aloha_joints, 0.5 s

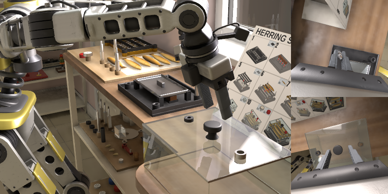R joints 116 58 -116 44 -67 83 -39, 536 -537 203, 28 12 -95, 39 -92 0, 55. L joints 85 8 -83 56 -90 71 -20, 583 -31 83, 14 -34 -93, -92 -39 0, 12. Torso joints 400. Base. Camera 365 -1313 539, 3 93 -37, 100 -5 -3
[1.481, 0.135, -1.455, 0.985, -1.574, 1.246, -0.348, 0.11, 2.023, 1.012, -2.019, 0.773, -1.169, 1.457, -0.682, 0.50, 0.400, 0.000, 0.000, 0.000]

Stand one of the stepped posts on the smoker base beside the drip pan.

[1.478, 0.136, -1.457, 0.988, -1.577, 1.242, -0.347, 0.24, 2.024, 1.013, -2.019, 0.774, -1.169, 1.457, -0.682, 0.50, 0.399, 0.000, 0.000, 0.000]
